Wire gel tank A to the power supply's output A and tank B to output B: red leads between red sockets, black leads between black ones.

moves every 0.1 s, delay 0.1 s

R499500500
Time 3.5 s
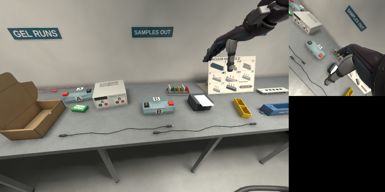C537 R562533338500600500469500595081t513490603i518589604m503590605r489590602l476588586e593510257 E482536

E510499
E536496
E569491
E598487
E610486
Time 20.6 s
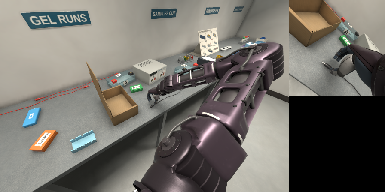C543 R512615362500600500437500578030t512518604i520561606m506561605r492534556l482533550e572533313 E445542

R499520499501500500500
R499519499
R499513499
hold
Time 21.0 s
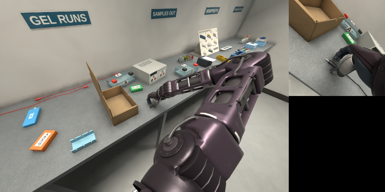C543 R511623361500600500437500578030t512518604i520561606m506561605r492534556l482533550e572539315 E445542

hold
hold
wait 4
R499501499
hold
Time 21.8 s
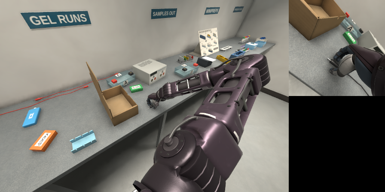C543 R511625361500600500437500578030t512518604i520561606m506561605r492534556l482533550e572540315 E445542

R499501499
R499501499
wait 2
R499500499
Rt500505501i500494500m500495500
hold
Rt500505500i500494500m500494500
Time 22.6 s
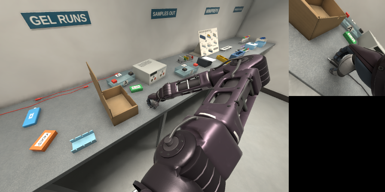C543 R511625361500600501437499578030t512518604i520560606m506560605r492534556l482533550e572541315 E445542

Rt500507500i500494500m500494500
Rt500507500i500494500m500494500
Rt500507500i500494500m500494500
Rt500508499i500493499m500494499
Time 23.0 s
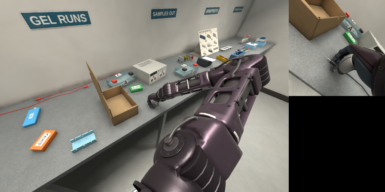C543 R511625361500600500437500578015t512524605i520551606m506552606r492534556l482533550e572540315 E445542

Rt500508499i500493500m500494500
Rt501507498i500498499m500498499
Rt501512497i499496498m499497498r500500498l500500499
R499501500t502516494i498494496m499495496l500500498
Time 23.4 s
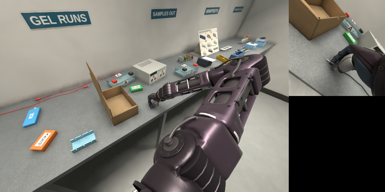C543 R511625361500600500437500578009t512526606i521547607m506548606r492534556l482533550e572540315 E445542

Rr500500497l501500498
Rt502515495l501500498
Rr500500498l501500498
Rr500500498l500500498
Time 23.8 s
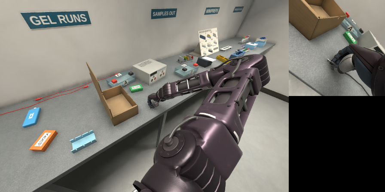C543 R511625361500600500437500578008t512528605i520548605m505548605r492534553l483533548e572541315 E445542

hold
Rr499500498l500500498
hold
Rr500500498l500501498
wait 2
Rr500501499l500501499
R499498500
R499490500
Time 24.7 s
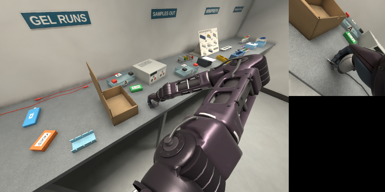C543 R511625361500600500437500578008t512528605i520548605m505548605r492534548l482534543e572541315 E445542

R499479499
R499464499500501500500r499501499
R499454499500502500500
R499447499500504500500
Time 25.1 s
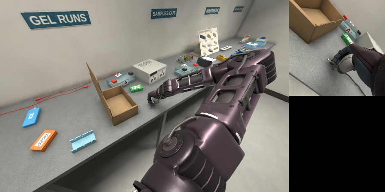C543 R511620361500600500437500578008t512528605i520548605m505549605r492534548l482535543e572535313 E445542

R499448499500505500500e498467481
R499464499500504500500
R499483499
hold
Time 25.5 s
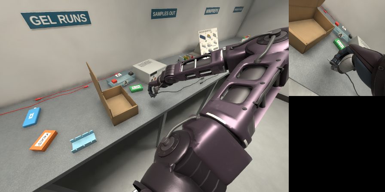C543 R511600361500600501442500581008t512528605i520548605m505549605r491535547l482535543e572523307 E445542

hold
hold
hold
B503498500
B512492500
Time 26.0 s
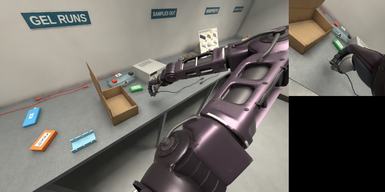C543 R511599361500600500442500581008t512528605i520548605m505549605r491535547l482535543e572523306 E445542

B525483501
R497502503 B538475501
B546469501
B550467501
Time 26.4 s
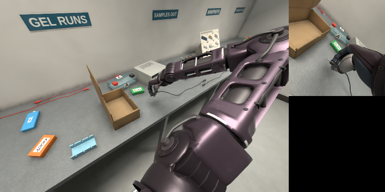C542 R511599362500600501442499581008t512528605i520548605m505549605r491535547l482535543e571523308 E445542

B548468501
B542472501
B532479501
B519487501
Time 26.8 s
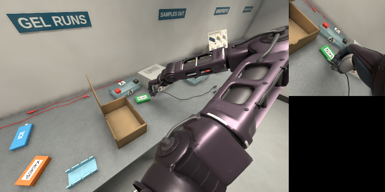C543 R512599361500600500442500581008t512528605i520548605m505549605r491535547l482535543e572523305 E445542

hold
hold
hold
hold
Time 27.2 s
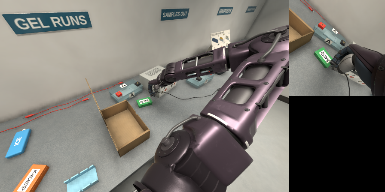C543 R512599360500600500442500581008t512528605i520548605m505549605r491535547l482535543e572522305 E445542

hold
hold
Rt501514496i499492498r500501500
hold
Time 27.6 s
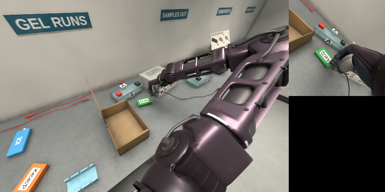C543 R511599361500600500442500581008t512528605i520548605m505549605r491535547l482535543e572523306 E445542

hold
hold
hold
R503501500499504500500
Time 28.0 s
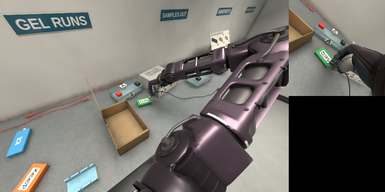C543 R511599361500600500442500581008t512528605i521547606m505549605r491536547l482535543e572523306 E445542

R507503500497508500500
R513505501495513500500
R517507502493517500500
R519508502492519500500
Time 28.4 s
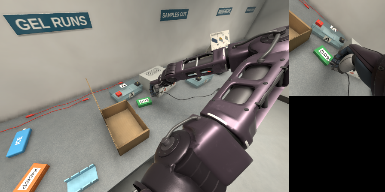C543 R514600361499600497449502586008t512527605i521547606m505549605r491536547l482535543e572523306 E445542

R520508501492520500500
R520508502492520500500
R520508502492520500500
R519508502492520500500
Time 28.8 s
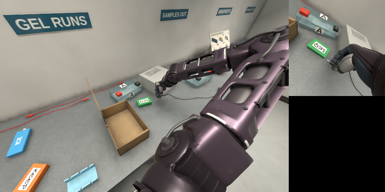C543 R522603362497599487472512595008t511528605i521547606m505549605r491536547l482535543e572522305 E445542

R520508502492520500500t503514496i498493497m500494498
R520508502492519500500
R520508501492519500500
R520508501492519500500
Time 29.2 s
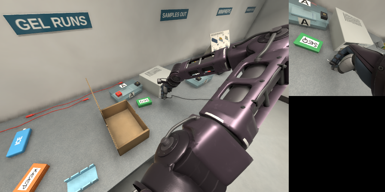C543 R529606363492597478498522598008t512527605i520547606m506549605r491536547l482535543e571522306 E445542

R520508502492520500500
R520508502493520499500
R520508501493520499500
R520508501492520500500
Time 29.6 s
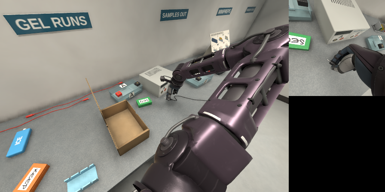C543 R537609363485594471522532592008t512528605i520547606m506549605r491536547l482535543e571523307 E445542

R520508502492520500500
R521508502492519500500
R520508501492519500500
R520508501492520500500
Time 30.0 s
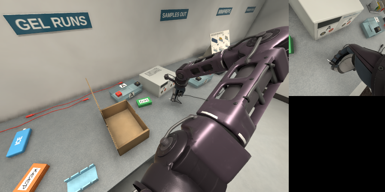C543 R545613364477591466545541580008t512528605i520547606m506549605r491536547l482535543e570524309 E445542

R520508501493519500500
R516506501494516500500
R512504500495512500500t504514495i498492497
R506502500
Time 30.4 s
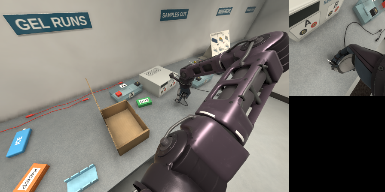C543 R552615364467588464562548562008t512528605i520547606m506549605r491536547l482535543e570527311 E445542

hold
hold
hold
hold
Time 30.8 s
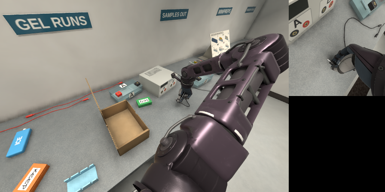C543 R554616364465587464565550557008t513527605i520547606m506548605r491536547l482535543e570528311 E445542

R495500504
R490500510
R482500518
R477500524
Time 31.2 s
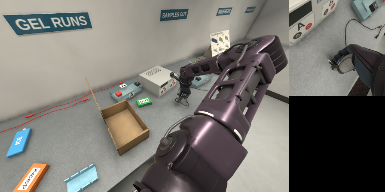C543 R552616367466587464565550558008t513527605i520547606m506548605r491536547l482535543e569529313 E445542

R474500527
R475500527500500499500t502514496
R479501522
R483502517
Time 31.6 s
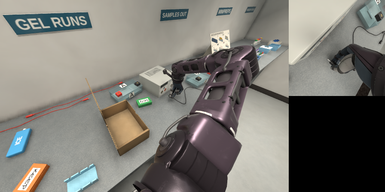C543 R544616375466587463565550557008t513527605i520548606m506548605r491536547l482535543e566536320 E445542

R488502511
R492502506
R496501502
hold
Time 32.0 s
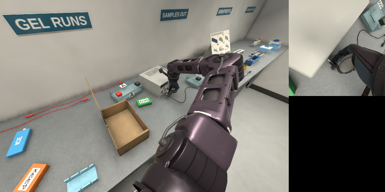C543 R539617381466587463565550557008t513527605i520547606m506548605r491536547l482535543e563542323 E445542

R499500500
hold
hold
hold
R496499501
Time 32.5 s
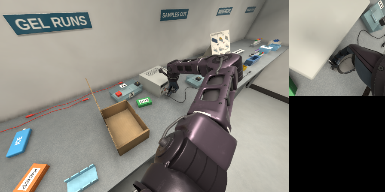C543 R539617381466587464565549557008t513527605i520547606m506548605r491536547l482535543e563543324 E445542

R492498504t501514496
R492499505
R493499504
R494499504
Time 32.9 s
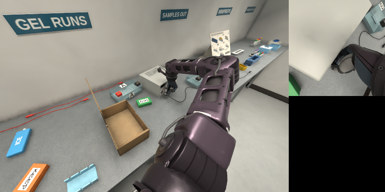C543 R537617383466587464565549557008t512527605i520547606m506548605r491536547l482535543e562545325 E445542

R494499504
R495500503
hold
hold
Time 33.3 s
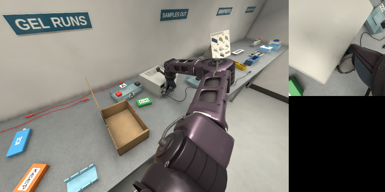C543 R535617384466587463565549557008t512527605i520548606m506548605r491536547l482535543e561547326 E445542

hold
hold
R497499501t502520493i498490496m499492496
R496499503t503523491i498488495m499491495
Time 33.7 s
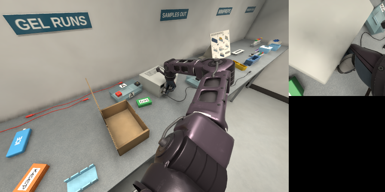C543 R535617384466587464565549557008t512527605i520548606m506548605r491536547l482535543e561547326 E445542

R495499504
R495499503
hold
R496499501
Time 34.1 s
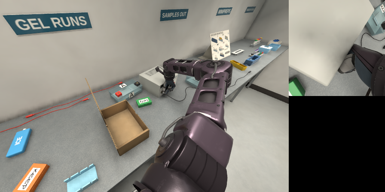C543 R534617385466587464565549557007t512528605i520547606m506548605r491536547l482535543e560549327 E445542

hold
hold
R498499499t502511497i498494498m499495498
R500499498t501500500i500499500m500499500
Rt500498500i500502500m500502500
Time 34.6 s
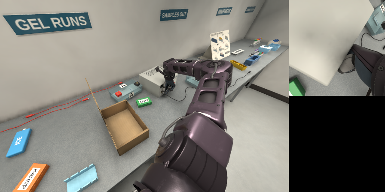C543 R534617385466587464565549558008t512528605i520548606m506549605r491536547l482535543e560549327 E445542

Rt500496500i500504500m500504500
Rt500494499i500509499m500508499r500500501l500500501
R499500498t500494499m500506500r500499504l501498502
R501500496i500504500r500499503l500499504
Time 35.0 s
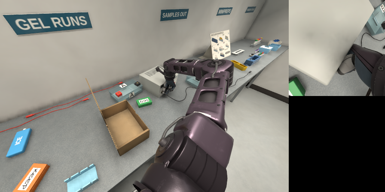C543 R534617385466587464565550557019t512523605i520554605m506555605r491536548l482535543e561548326 E445542

R504500494t501498499r500499505l500499503
R506500493t501501500r500499504
R507500493m499500500r500499504l500500501
Rt500502501r500500502l500500501
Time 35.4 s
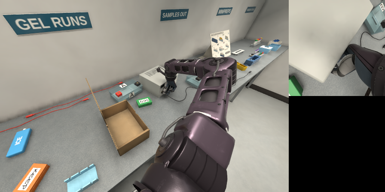C543 R536617383466587464565549557024t512520604i520557606m506556605r492534554l482533547e562546325 E445542

Rl501500501
Rl501500501
Rt500505500i500494500m500495500l501500502
Rt500506500
Rt500506500i500493500m500495500
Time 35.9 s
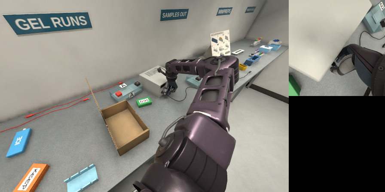C543 R537617382466587464565549558020t513523605i520555606m505555605r492534555l482533548e562545325 E445542

Rt500505500i499493500m500495500l500500501
Rt500502500i499493500m500495500
Rt500500499i500498499m500495500
Rm500495500
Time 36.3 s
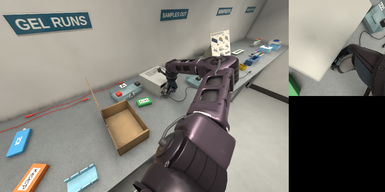C543 R537617383466587464565549557009t512527605i520549607m505548605r492534555l482533550e562545325 E445542

Rm500495500
Rt501512497i498492498m500497498l500500499
Rt502521493i497488496m500494495r500500497l500500498
hold
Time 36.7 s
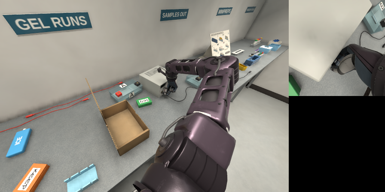C543 R537617382466587464565549557007t513526605i520548606m505545606r492534555l482533550e562545325 E445542

Rl501500498
Rr500500498l501501498
Rt503518494r500500498
Rr500500498l500500498
hold
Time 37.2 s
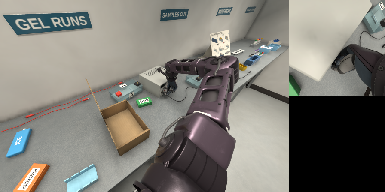C543 R537617383466587464565549558005t512528604i520547606m506545604r492534551l482534546e562545325 E445542

Rr500500498l500500498
hold
R493499505
R481499517500499500500r500501498l500501499
R481499517t503519493i498488496m499494497
R492500505t505522492i498487495m499493497l500501499
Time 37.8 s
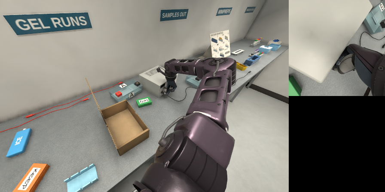C543 R535617385467587463565549558005t510528604i519547606m506545604r492534548l482534544e560548327 E445542

R501499498t505525490i498486494m499492496r500501499
hold
R501499497t505525489
R500499498t505526489i495486494m500492496
